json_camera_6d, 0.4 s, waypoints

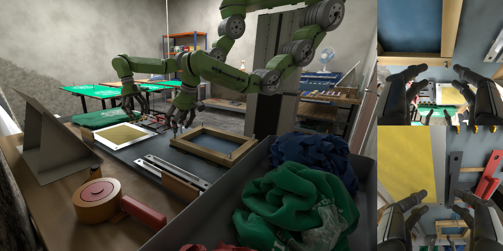R -252 -58 911, 27 96 11, 65 -26 71, 50, tips 18 -33 147, 18 33 147, -18 33 147, -18 -33 147. L -42 0 740, -25 81 53, -65 26 -72, 49, tips 18 33 146, 18 -32 146, -18 -32 146, -18 33 146. Base. Camera 356, -1 -94 -33
{"right": {"position": [-0.252, -0.058, 0.911], "rotation": [-0.708, 0.120, 0.696, 0.653, -0.262, 0.710], "gripper": 0.050, "thumb": [0.018, -0.033, 0.147], "index": [0.018, 0.033, 0.147], "middle": [-0.018, 0.033, 0.147], "ring": [-0.018, -0.033, 0.147]}, "left": {"position": [-0.042, 0.000, 0.740], "rotation": [0.718, 0.522, -0.460, -0.648, 0.261, -0.715], "gripper": 0.049, "thumb": [0.018, 0.033, 0.146], "index": [0.018, -0.032, 0.146], "middle": [-0.018, -0.032, 0.146], "ring": [-0.018, 0.033, 0.146]}, "base": [0.000, 0.000, 0.000]}

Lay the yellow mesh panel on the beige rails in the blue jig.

{"right": {"position": [-0.249, -0.059, 0.909], "rotation": [-0.709, 0.118, 0.695, 0.653, -0.261, 0.711], "gripper": 0.050, "thumb": [0.018, -0.033, 0.147], "index": [0.018, 0.033, 0.147], "middle": [-0.018, 0.032, 0.147], "ring": [-0.018, -0.033, 0.147]}, "left": {"position": [-0.039, -0.001, 0.739], "rotation": [0.718, 0.524, -0.459, -0.648, 0.260, -0.716], "gripper": 0.049, "thumb": [0.018, 0.033, 0.147], "index": [0.018, -0.033, 0.146], "middle": [-0.018, -0.033, 0.146], "ring": [-0.018, 0.033, 0.146]}, "base": [0.029, -0.047, 0.003]}
